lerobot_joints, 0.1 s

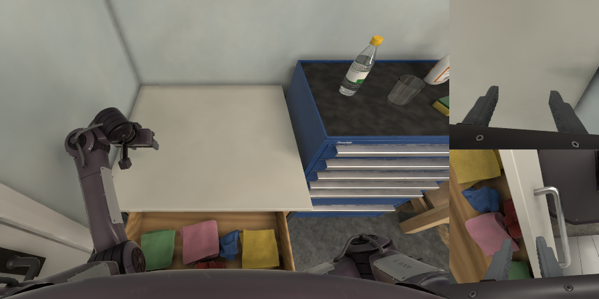R joints 24 18 -109 112 -15 -93 41, 128 38 812, 32 0 -95, -94 15 -31, 31. L joints 16 -3 22 97 -68 -91 46, 551 272 941, 37 0 -93, 0 100 0, 66. Torso joints 818. Base. Head 0 54. Camera 127 1 1519, 58 0 -81, 0 -100 0
{"right_j1.pos": 23.6, "right_j2.pos": 17.7, "right_j3.pos": -108.7, "right_j4.pos": 111.9, "right_j5.pos": -14.8, "right_j6.pos": -93.3, "right_j7.pos": 41.4, "right_grip.pos": 28, "left_j1.pos": 16.2, "left_j2.pos": -3.1, "left_j3.pos": 22.3, "left_j4.pos": 96.7, "left_j5.pos": -68.1, "left_j6.pos": -90.8, "left_j7.pos": 45.6, "left_grip.pos": 60, "t1.pos": 817.8, "forward.pos": 0.0, "left.pos": 0.0, "turn_left.pos": 0.0, "pan.pos": 0.0, "tilt.pos": 54.4}

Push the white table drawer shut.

{"right_j1.pos": 22.3, "right_j2.pos": 13.6, "right_j3.pos": -111.8, "right_j4.pos": 108.8, "right_j5.pos": -15.0, "right_j6.pos": -94.8, "right_j7.pos": 42.4, "right_grip.pos": 28, "left_j1.pos": 16.2, "left_j2.pos": -3.1, "left_j3.pos": 22.2, "left_j4.pos": 96.6, "left_j5.pos": -68.1, "left_j6.pos": -90.8, "left_j7.pos": 45.7, "left_grip.pos": 60, "t1.pos": 817.8, "forward.pos": 0.0, "left.pos": -0.1, "turn_left.pos": 0.0, "pan.pos": 0.0, "tilt.pos": 54.4}
